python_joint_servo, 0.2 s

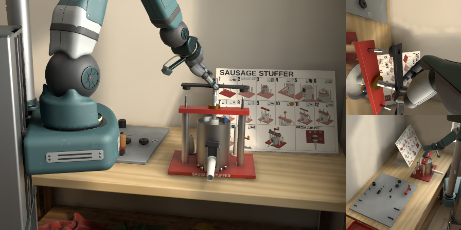R joints -41 12 130 -16 -57, 469 329 1117, 68 -8 -73, 12 99 0, 15, tips 16 26 124, 15 67 125, 7 45 63. Torso joints 730. Base. Camera 63 -1047 1391, 19 95 -25, 98 -20 1
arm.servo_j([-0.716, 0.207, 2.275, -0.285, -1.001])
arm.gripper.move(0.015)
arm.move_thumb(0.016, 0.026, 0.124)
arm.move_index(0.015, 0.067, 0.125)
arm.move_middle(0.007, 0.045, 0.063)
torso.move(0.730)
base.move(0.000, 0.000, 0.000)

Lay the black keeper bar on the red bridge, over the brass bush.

arm.servo_j([-0.719, 0.233, 2.283, -0.320, -0.999])
arm.gripper.move(0.000)
arm.move_thumb(0.019, 0.051, 0.115)
arm.move_index(0.019, 0.044, 0.117)
arm.move_middle(0.007, 0.044, 0.063)
